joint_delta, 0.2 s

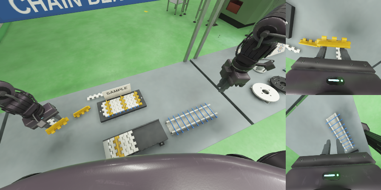R joints 146 69 -145 108 -83 16 41, 422 -399 248, -1 -1 -100, -99 17 0, 19. L joints 85 87 -100 110 -75 -5 -26, 370 420 107, 2 -2 -100, -66 75 -2, 44. Torso joints 806. Base. Camera 125 -6 665, 56 -5 -83, -8 -100 0

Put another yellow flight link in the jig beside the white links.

R498501502500500499500500 L550448450561496494461490 B500500500
